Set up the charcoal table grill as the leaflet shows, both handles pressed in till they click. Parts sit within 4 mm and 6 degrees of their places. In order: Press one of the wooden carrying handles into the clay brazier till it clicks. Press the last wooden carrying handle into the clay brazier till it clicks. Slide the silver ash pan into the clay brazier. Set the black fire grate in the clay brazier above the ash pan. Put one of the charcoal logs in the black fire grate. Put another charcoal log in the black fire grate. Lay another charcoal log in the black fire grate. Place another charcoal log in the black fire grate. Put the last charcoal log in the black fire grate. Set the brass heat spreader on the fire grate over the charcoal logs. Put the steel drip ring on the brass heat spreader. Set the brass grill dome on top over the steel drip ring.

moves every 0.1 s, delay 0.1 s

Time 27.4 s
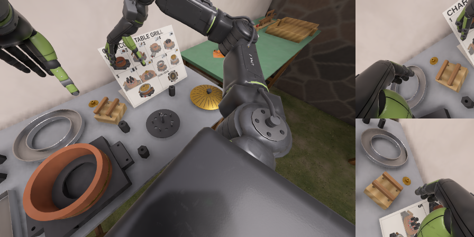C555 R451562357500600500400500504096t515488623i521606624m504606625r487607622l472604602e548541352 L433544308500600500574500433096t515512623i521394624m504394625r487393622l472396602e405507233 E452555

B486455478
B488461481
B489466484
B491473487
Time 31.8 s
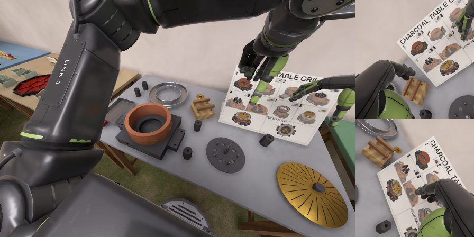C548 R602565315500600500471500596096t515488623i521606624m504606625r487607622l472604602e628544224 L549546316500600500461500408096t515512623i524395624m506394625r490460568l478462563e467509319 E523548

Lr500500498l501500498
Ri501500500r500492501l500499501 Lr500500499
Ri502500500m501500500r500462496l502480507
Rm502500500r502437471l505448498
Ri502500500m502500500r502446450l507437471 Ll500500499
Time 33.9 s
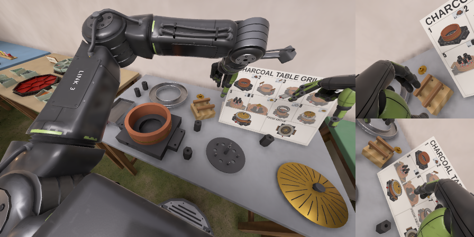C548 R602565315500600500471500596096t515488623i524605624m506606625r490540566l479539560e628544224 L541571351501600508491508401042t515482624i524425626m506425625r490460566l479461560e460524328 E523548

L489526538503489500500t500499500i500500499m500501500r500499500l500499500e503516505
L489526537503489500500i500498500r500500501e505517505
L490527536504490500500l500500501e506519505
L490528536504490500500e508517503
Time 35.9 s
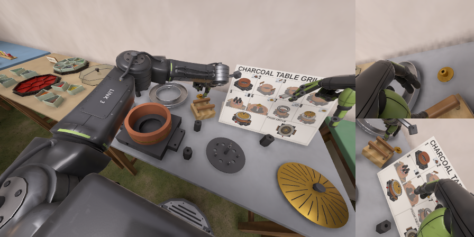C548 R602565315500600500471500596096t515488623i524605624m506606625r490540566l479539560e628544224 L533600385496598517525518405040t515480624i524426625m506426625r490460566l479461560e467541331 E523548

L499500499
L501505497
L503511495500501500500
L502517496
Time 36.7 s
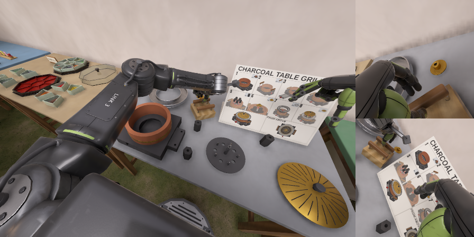C548 R602565315500600500471500596096t515488623i524605624m506606625r490540566l479539560e628544224 L534611383496598517524517404020t515470625i524436626m506436626r490460566l479461560e469547331 E523548

Lt502482494i499508497m500508496r500499498l500500498
Lt503469486i498514494m500514493r500500497
L498499500t505461479i497520492m499519490l501500497
Lt505461478i497520492m499519490r500500497
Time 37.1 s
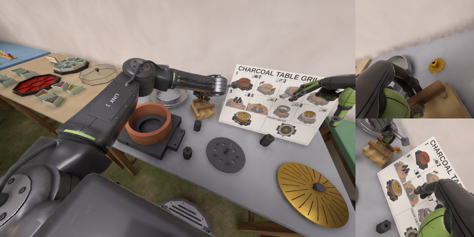C548 R602564315500600500471500596096t515488623i524605624m506606625r490540566l479539560e627543224 L534611383496598517524517404013t515466623i524438624m506438624r490460564l478461558e469547331 E523548

Li497521492m499520490r500500497l501499498
Lr500500497l501500498
Lt505463480i496520492m498519491r500500497l500500498
Lt504466482i496517493m496517492r500500497l500500498
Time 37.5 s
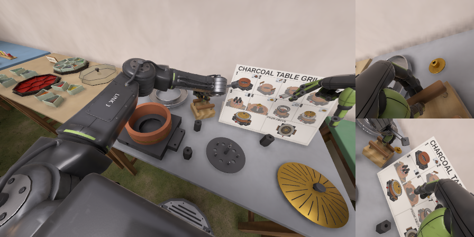C548 R602564315500600500471500596096t515488623i524605624m506606625r490540566l479539560e628543224 L534611383496598517524517405012t516465623i525439624m510438624r491460561l479460555e469547331 E523548

Lt503469485i497515494m496515493l500500498
R498499500t500505501i500493501m500494500 L499497499t503474488i498513495m497513494r500499497l500499498
R493501503t500512501i500485501m500488500 L499491499t503475489i498512496m499512495l500499498
R487505508501500500500t500512501i500486501m500488500 L499482499t503476490
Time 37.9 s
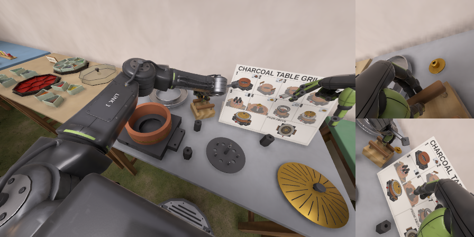C548 R601565316500600500471500596091t515493624i524598626m506601625r490540566l479539560e627543225 L534610383496598517524518404013t516466623i523438625m507438624r491459557l479459552e468546331 E523548

R479509515502500500500t500513500i500489500m500488500 L498470499r499499499l500499499
R471512522502501501500t500512500i500489500m500488500 L497460499500501500500l500499499
R466514526502501501500t500513500i500489500m500488500 L494458498500508500500e484477500
R463515529503501501500t500513500i500489500m500488500 L489461496500515500500m499511495r500498499e471476501
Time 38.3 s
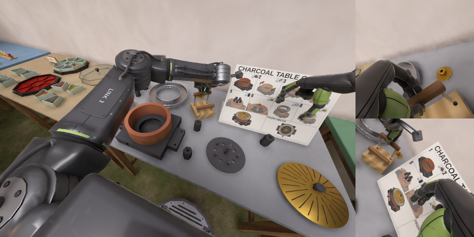C548 R590571325499600502471497596060t515509624i524582626m506585625r490540566l479539560e625545234 L533595383497598517519518403013t516466623i523438625m507439624r490459556l478458551e464538331 E523548

R462515529t500511500i500495500m500489500 L481465495500517500500e461480501
R462516529503501500500t500503500i500495500m500495500 L475468493499518500500e455484499
R463514530504501501500t500502500m500496500 L471471492499518499500e451488497
R463515529503500501500t500501500i500497500 L469474491500518499500e450491494
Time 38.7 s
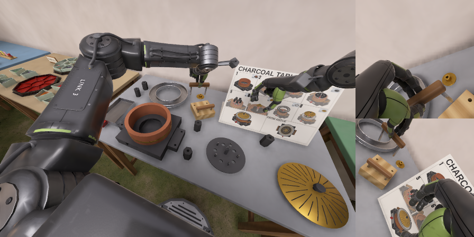C548 R574578339498600507473493596043t515517624i524575626m506576625r490540566l479539560e620546248 L524581381501598517492517402013t516466623i523438625m506439624r490457556l478458551e444531331 E523548

R463515529503500501500t501511499i499494499m500494499r500500498l500500498 L468477490500518500500t502474489m499512495e450497492
R463515529503501501500t500503499i500498499m500498499r500501500l500500499 L466481490499518500500e451501489
R464516529503501500500t500499500i500501500m500501500r500500501 L465482490499518500500
R464516528503501500500r500500501l500500501 L464483490500518500500
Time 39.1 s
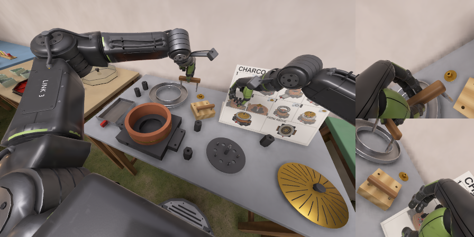C548 R558586352497599510473489596035t515522624i524572625m506572625r490540566l479539559e611549262 L509572377506599516466517408013t515466623i523438625m506438624r490457556l478458551e422530326 E523548

R464517528504501501500e472507530 L464485490500518499500
R465519528504501501500 L464487489500518500500
R469519526503501501500 L464488489500518500500
R474520521502501501500 L464490489500518500500
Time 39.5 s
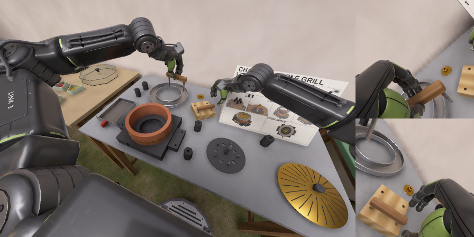C548 R543595365496599514475485596040t515519624i524574625m506574625r490540566l478539560e599554274 L493567373511598514442517420013t515466623i523438625m506438624r490457556l478458551e404535317 E523548

R483517514 L463491489500518500500
R492513506502500500500 L463492489500518500500
R498506502 L463495489500518501500
R500501499 L463496489500518501500
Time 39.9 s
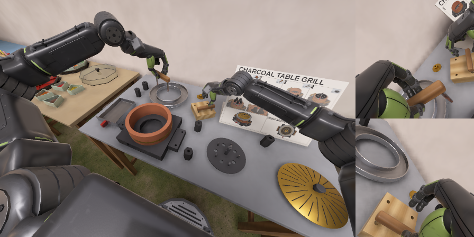C548 R538601370496599516475483595040t515519624i524574625m506574625r490540566l478539560e594557278 L477564369514599510423517439013t515466623i523438625m506438624r490457556l478458551e391542307 E523548

L463498489500519500500
L463500489500519500500t503475490
L463502490500518501500
L463504490500518501500
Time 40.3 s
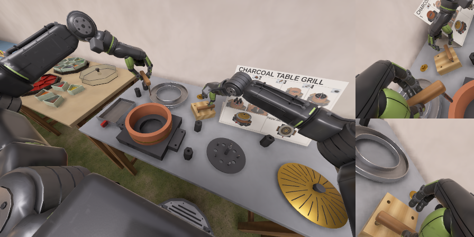C548 R538601370496599516475483595040t515519624i524574625m506574625r490540566l478539560e594558278 L460565365516599506409517462013t516466624i523439625m506439624r490457556l478458551e385546299 E523548

L464508489500518500500
L464511490501518500500
L466514491501518501500
L468518491500518501500t502476490m499511496
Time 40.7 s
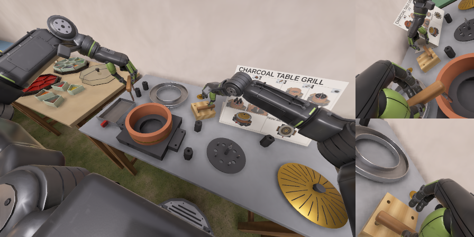C548 R538601370496599516475483595040t515519624i524574625m506574625r490540566l478539560e594558278 L444570361517599502402517489013t516466624i523439625m506439624r490457556l478458551e382549295 E523548

L472523492500518501500
L475527493500518501500
L480530494500518501500i499511496m500510495
L486534495501518501500t502477490
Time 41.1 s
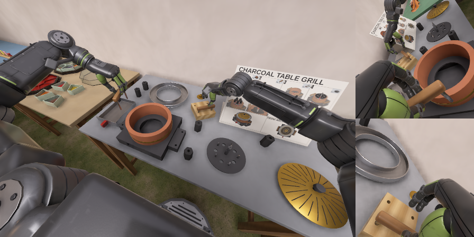C548 R538601370496599516475483595040t515519624i524574625m506574625r490540566l478539560e594558278 L432582358516599496403516516013t515466624i523439625m505439625r490457556l478458551e382550296 E523548

L492535497501517500500t502477491
L496534499500515501500i498511496
L499527499500508501500t502476490m499511495
L500519499
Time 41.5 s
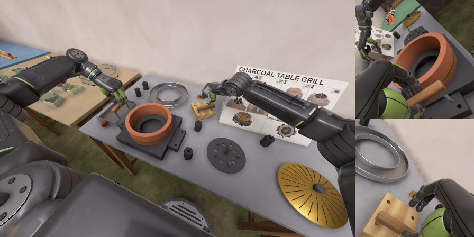C548 R538601370496599516475483595040t515519624i524574625m506574625r490540566l478539560e594558278 L429597357515599493408516535013t515466624i524439625m506439624r490457556l478458551e385552300 E523548

L500509498
Lt502474489i498512495
hold
hold
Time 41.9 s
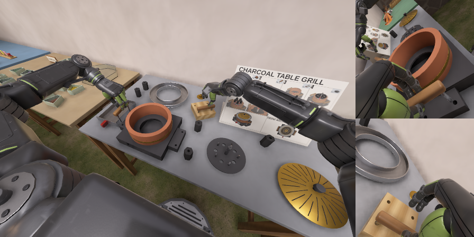C548 R538601370496599516475483595040t515519624i524574625m506574625r490540566l478539560e594558278 L429600357515599493408516535013t515466624i523439624m505439624r490457556l478458551e385552300 E523548

Lt503473489i498513496m500512495
Lt503472487i498513495
R501499498 L501498498m500513494
R502499498 L502498498
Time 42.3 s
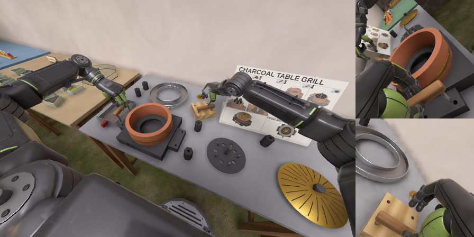C548 R538601370496599516475483595040t515519624i524574625m506574625r490540566l478539560e594558278 L429600357515599493408516535012t515466623i523439624m506439624r490457556l478458551e385552300 E523548

Lt503473488m500512494
hold
L501498499
hold
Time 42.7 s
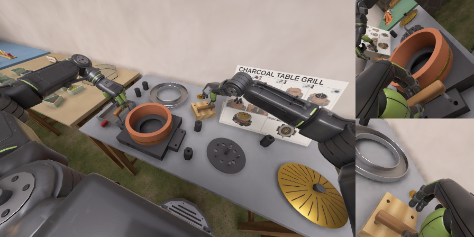C548 R539601370496599516475483595040t515519624i524574625m506574625r490540566l478539560e595558278 L430600357515599493408516535012t515466623i523439624m506439624r490457556l478458551e385552300 E523548

R501502499501501501500 L501500498500502500500
R502508500 L502503497500503500500
R503514500 L503505497500504501500
R502518500500501500500 L503506497500504501500
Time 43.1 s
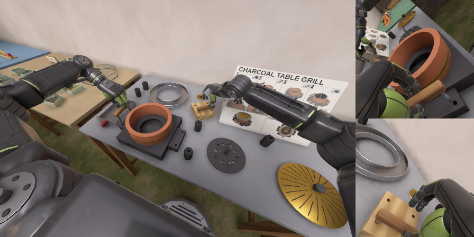C548 R539605370496598517476482595040t515519624i524574625m506574625r490540566l478539560e595560277 L430602357514599493409516539012t515466623i523439624m507439624r490457556l478458551e385553301 E523548

R501519500t500512500i500488500m500488500 L503506497500503501500
R500515499 L501506498
R500509498t500512500i500487500m500488500 L500506499
Rt500504500 L500506498
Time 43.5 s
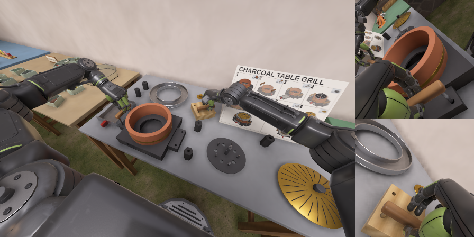C548 R539612370496598517477483596020t515529624i524564626m506564625r490540566l478539560e594564277 L430605356513599492410515541012t515466623i523439624m507439624r490457556l478458551e386553301 E523548

R501499499t500498500i500499500m500499500 L501504498
Rt501513495i499493497m500494497r500500499l501500499 L501501499
Rt503528489i498487495m500488494r500500497l501500497
Rt504532486i497485494m499486493
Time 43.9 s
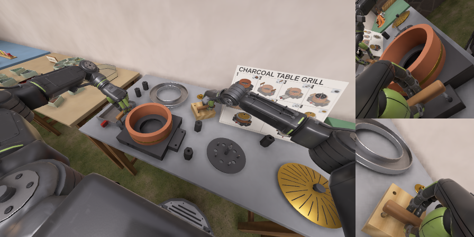C548 R539612370496598517477483596013t515532624i524560625m506560625r490540565l479539559e594564277 L431607356513599492410515541012t515466623i523439624m507439624r490457556l478458551e386553302 E523548

Ri497485494m499486493r500500497l501500497
Rt503530487i497483494m499485493r500500497l501500497
Rt503529488i498484494
Rt503527489m499486494r500500497l500500498
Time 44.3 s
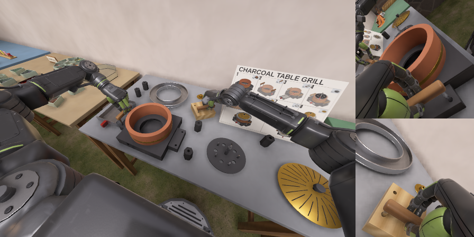C548 R539612370496598517476483596012t515532624i524560625m506560625r490540561l479539555e594564277 L431607356513599492410515541012t515466623i523439624m507439624r490457556l478458551e386553302 E523548

Rt503524491i498487495m499488495r500500497l500500498
Rt502519493i498490496m499491496l500501498 L501502498t504464481i498518493m499518492
Rt502517495i498491497m500493497r500501497l500501498 L500507498t505461479i498520492m499519491
Rt501515495i498492497 L500510499t505460478i497522491m498521490
